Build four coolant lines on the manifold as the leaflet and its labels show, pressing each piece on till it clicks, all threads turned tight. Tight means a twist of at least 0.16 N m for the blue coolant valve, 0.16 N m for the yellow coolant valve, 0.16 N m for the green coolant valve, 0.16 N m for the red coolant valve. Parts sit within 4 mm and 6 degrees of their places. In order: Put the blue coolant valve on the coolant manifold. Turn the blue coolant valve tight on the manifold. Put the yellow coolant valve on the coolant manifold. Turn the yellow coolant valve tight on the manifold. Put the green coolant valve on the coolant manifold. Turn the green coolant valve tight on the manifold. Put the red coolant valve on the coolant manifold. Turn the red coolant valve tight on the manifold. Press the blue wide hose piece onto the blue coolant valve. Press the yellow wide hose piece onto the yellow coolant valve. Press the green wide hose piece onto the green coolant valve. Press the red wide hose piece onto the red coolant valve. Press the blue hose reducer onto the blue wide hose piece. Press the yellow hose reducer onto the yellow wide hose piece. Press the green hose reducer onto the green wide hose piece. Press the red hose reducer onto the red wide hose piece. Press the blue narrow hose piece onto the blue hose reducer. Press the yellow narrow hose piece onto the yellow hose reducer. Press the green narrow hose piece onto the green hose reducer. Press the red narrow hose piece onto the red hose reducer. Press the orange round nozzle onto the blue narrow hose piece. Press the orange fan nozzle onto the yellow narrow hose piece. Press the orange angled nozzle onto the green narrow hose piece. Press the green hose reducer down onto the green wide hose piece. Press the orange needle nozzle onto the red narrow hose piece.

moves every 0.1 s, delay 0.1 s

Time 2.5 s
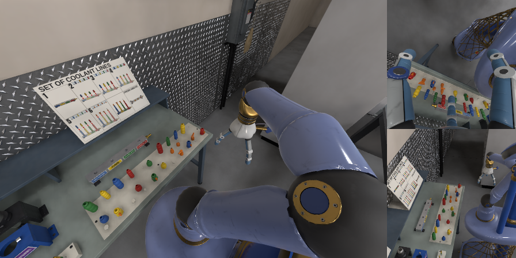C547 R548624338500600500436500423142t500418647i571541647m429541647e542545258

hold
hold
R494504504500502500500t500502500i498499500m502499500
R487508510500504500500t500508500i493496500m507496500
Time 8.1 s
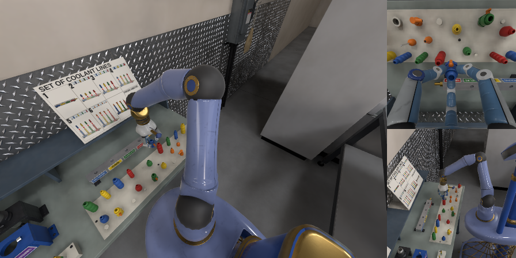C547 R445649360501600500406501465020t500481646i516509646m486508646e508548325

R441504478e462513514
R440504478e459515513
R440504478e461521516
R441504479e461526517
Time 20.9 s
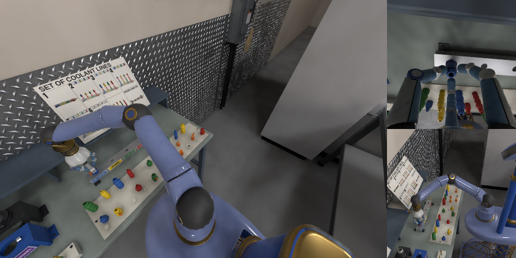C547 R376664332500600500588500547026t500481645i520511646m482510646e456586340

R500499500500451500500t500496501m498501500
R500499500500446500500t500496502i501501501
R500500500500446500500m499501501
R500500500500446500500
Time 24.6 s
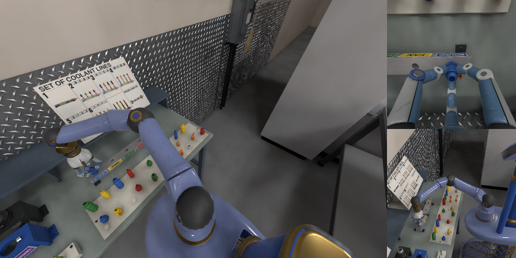C547 R376668332500600499403500475020t500483646i517509646m485509645e456593343

R500499500500558500500
R500500500500558500500
R500499499500559500500i482492491m514491492
R500500499500559500500
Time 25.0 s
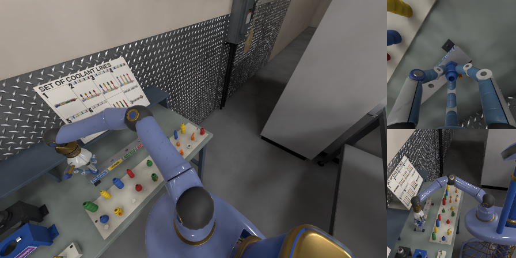C547 R376668332500600500416500555020t500482646i516508646m485509645e456589341

R500500499500558500500
R500500500500558500500t500512494i483492491m513491492e499496497
R500500500500559500500e500500500
R500500500500559500500e500502501
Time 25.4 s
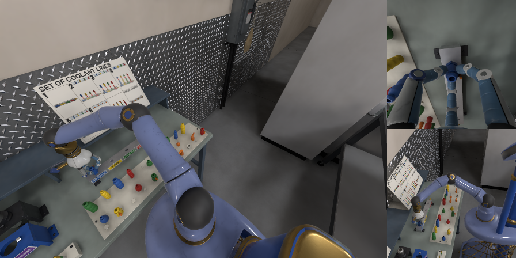C547 R376668332499600500484500599020t500483646i516509646m485510645e455585338

R499500500500558500500e499501500
R499500501500559500500e499501500
R500500501500557500500e499502501
R500499501500547500500m515490492e500501501
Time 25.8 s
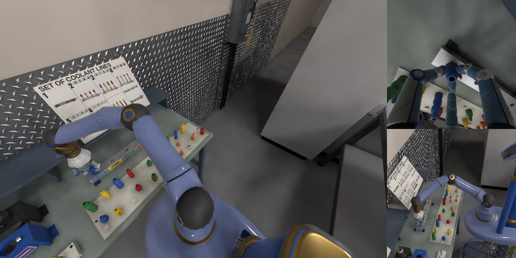C547 R376668332499600500563500577020t500483646i516509646m484510645e455585339

R500499500500534500500
R500500500500519500500e499501500
Rt500510495i485493492m512491493
Rt500507496i488495494m509493495
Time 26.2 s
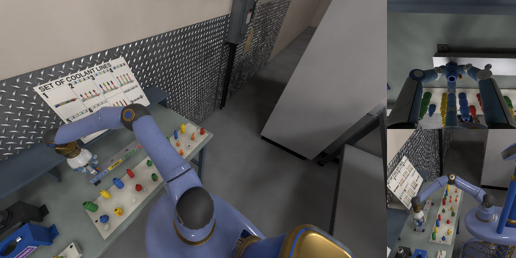C547 R376668332499600500593500536020t500483646i516509646m484510645e455585339

hold
Rt500506498i491496496m507495497
R500499500t500502499i497499499m503498499
Rt500500501i501500500m500501500
R500499500t500499500i501501500m499501500
R500498501t500499500i501501500m499501500
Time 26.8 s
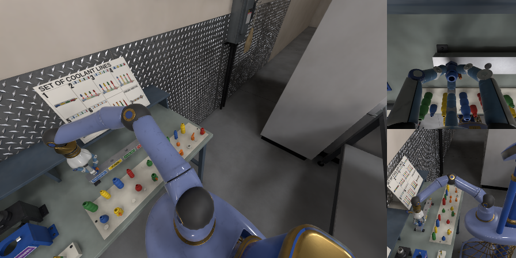C547 R376668332499600500594500535023t500481646i517510646m483510646e456586339

R500494501500496500500t500498499i502501499m498501499
R500489502500491500500t500497499m498501499
R500490501500483500500i502501500
R500494501500474500500m499501501
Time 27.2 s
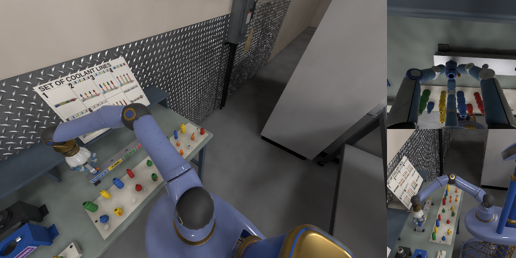C547 R376665332499600500590500544028t500478646i519511645m481511645e456585339

R500497500500462500500t500498501i502501501m499501501
R500499500500451500500t500498501i502501501m498501501
R500500499500446500500
R500500500500444500500
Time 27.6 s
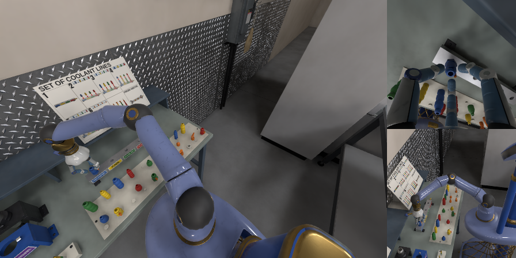C547 R376664332499600500551500586032t500476646i521512646m479512646e457587340

R501500500500445500500
R500500500500445500500t500499500
R500500500500445500500
R500500500500445500500
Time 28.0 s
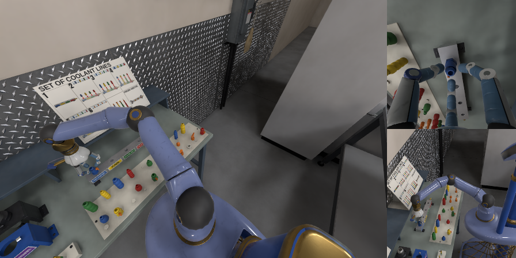C547 R376664332500600500474500597033t500475646i521512647m479512646e457591342

R500499500500445500500e501511505
R500500499500445500500
R500500499500445500500
R500500500500446500500e500499499
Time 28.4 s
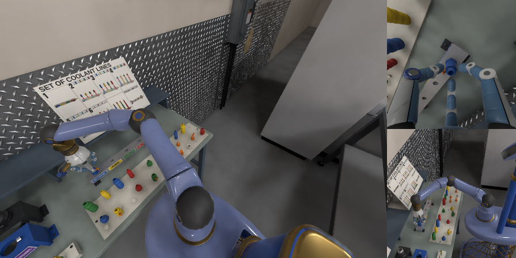C547 R376664332500600500413500549034t500475646i521512647m479512646e457595344

R500500500500445500500
R500499500500444500500
R500500499500445500500e499501500
R500500500500445500500e499497498
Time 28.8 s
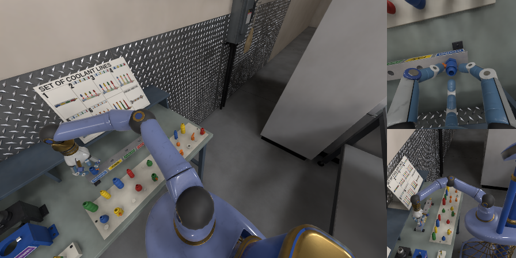C547 R376664332500600500404500472034t500475646i521512647m479512646e457596344

R500500499500446500500
R500500499500446500500
R500501499500451500500e499498499
R500503500500458500500t500502500i497499500m501499500
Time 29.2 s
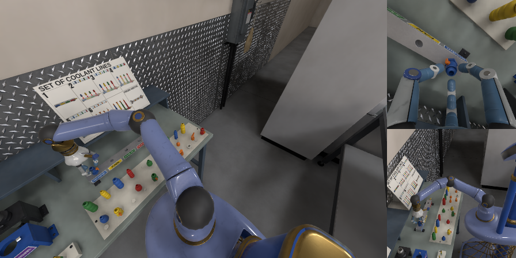C547 R376664331500600500450500413034t500475646i521512647m479512646e457596344

R500508500500472500500t500504500i496498500m503498500
R500513500500484500500t500504500i495498500
R500510500t500504500i496498500m503498500
Rt500504500m503498500
